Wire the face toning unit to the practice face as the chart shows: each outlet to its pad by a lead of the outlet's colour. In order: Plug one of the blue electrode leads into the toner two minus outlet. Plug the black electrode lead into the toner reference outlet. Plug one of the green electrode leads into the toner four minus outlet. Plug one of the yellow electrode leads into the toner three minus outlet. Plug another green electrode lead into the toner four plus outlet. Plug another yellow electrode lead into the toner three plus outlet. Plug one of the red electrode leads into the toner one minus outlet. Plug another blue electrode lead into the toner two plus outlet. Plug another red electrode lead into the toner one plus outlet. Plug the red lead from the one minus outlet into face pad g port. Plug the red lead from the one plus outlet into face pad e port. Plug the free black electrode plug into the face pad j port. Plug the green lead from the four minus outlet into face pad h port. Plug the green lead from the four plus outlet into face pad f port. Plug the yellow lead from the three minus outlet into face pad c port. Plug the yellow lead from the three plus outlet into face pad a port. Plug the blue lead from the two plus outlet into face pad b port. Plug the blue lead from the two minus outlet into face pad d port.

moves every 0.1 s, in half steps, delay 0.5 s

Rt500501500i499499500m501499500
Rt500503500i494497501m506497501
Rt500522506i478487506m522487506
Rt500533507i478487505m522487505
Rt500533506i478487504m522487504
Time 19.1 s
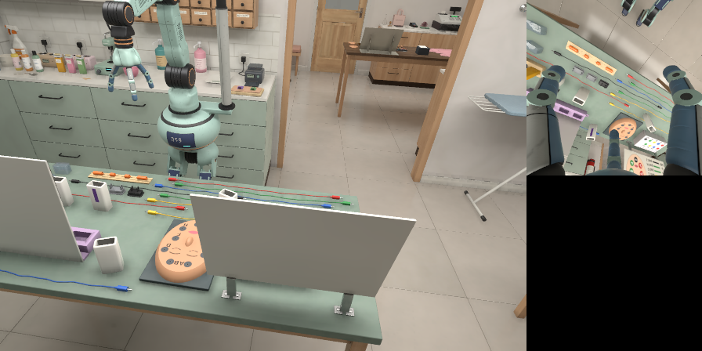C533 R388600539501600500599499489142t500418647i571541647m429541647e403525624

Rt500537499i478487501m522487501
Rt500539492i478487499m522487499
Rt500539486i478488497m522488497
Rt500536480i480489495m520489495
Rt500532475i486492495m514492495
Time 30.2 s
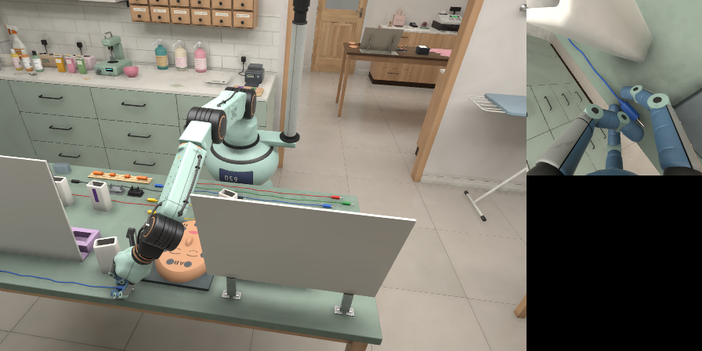C533 R410684392438579501579562498028t500528601i517509648m484509647e465600469

R502486498481528494500i502500501
R502486500481530494500m499501501
R502488500481530494500
R502490498483528494500m500500501
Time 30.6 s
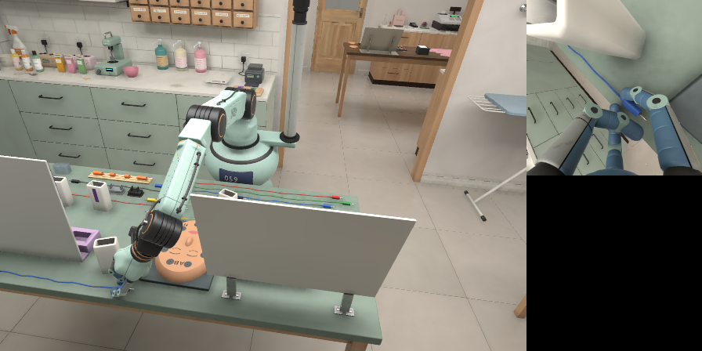C533 R411682391440580502579559484026t500528602i514509647m485509647e465598469

R502490498482528496500
R502490500480530496500
R502490500481530494500
R502492500483530494500
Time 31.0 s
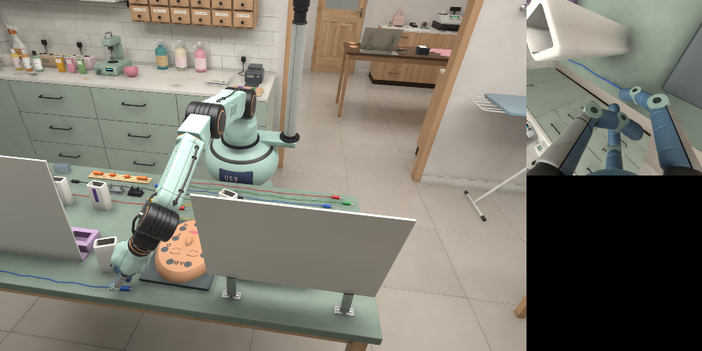C533 R412678391444583503574552457025t500528602i514508646m485508646e464596470

R502492500483530494500
R502492500483530494500
R502492500483530494500
R500492500482530496500
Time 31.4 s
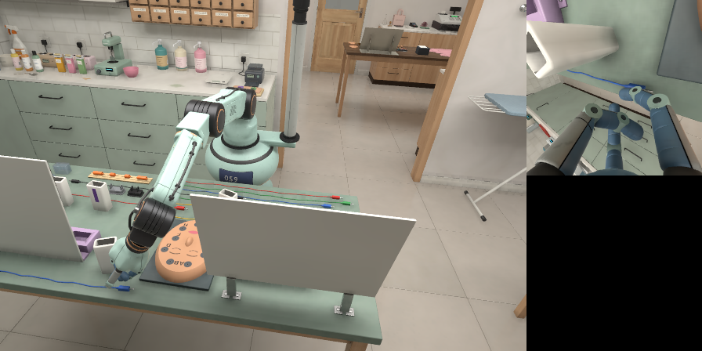C533 R412676391447585503564542435025t500528602i515508646m485509647e464595470

R502492500483530494500
R502494500485530495500
R502494498485532495500
R502494498485532495500
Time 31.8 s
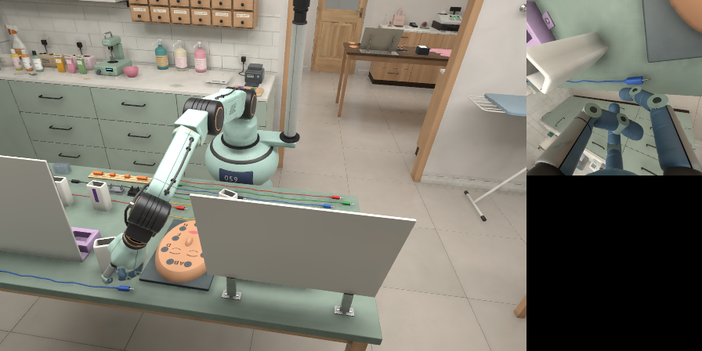C533 R413674391451587503548530418025t500528602i515508646m485508647e463594471

R502492500485530495500
R502492500485530495500
R504494501485532495500
R504496499485532495500
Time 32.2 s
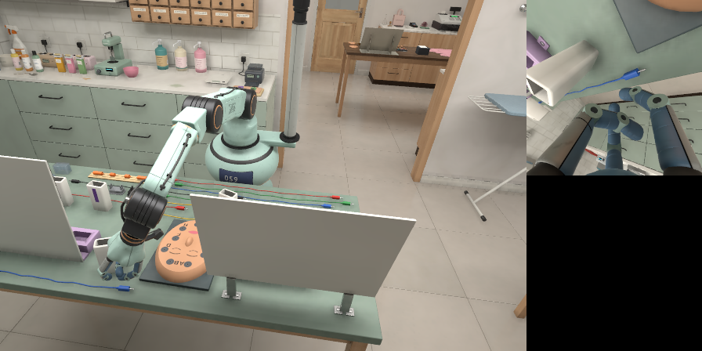C533 R414672391455589503529517406025t500528602i515508646m485508647e462593471

R504496499485532495500
R504496501485532495500
R504500501487532495500
R504504501487530495500
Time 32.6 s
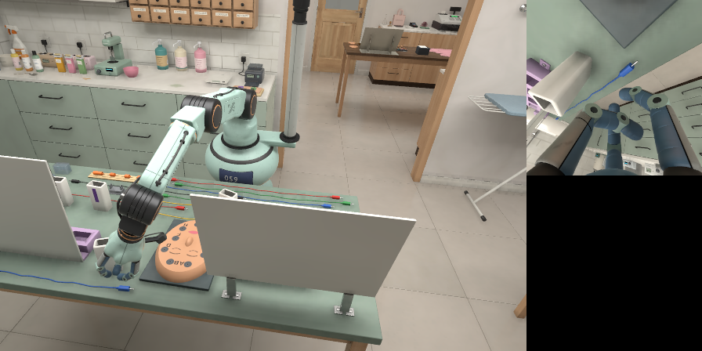C533 R414671391459591502506505400025t500528602i515508646m485508647e461593471

R502506498487532493500
R502506500487532493500
R502508500487532495500
R502506500487532495500
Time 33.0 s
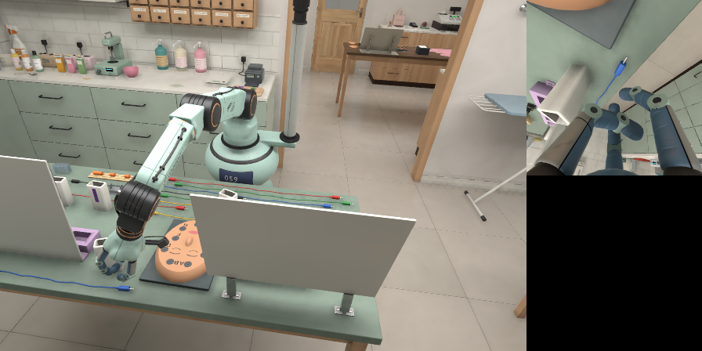C533 R415670391463593501481494402025t500528602i515508646m485508647e460591472

R500506500487532493500
R500508500487532493500
R500508500487532493500
R498508500489532494500
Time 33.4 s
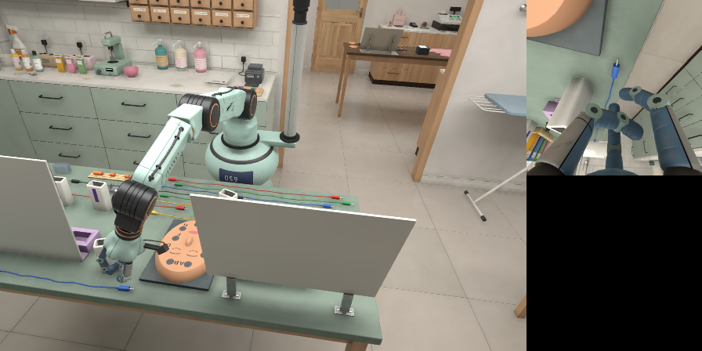C533 R416671391467594501458486410025t500528602i515508646m485508647e459592472

R498510502489532494500
R498510502489532496500
R496510501489532494500
R496514501489532494500
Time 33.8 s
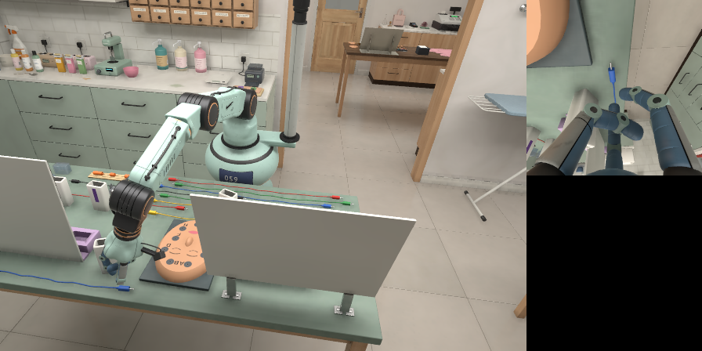C533 R416673391471596499436480425025t500528602i515508646m485508647e458591473

R496516501489532494500
R498514500491530494500
R496514501493526494500
R492516500493520496500
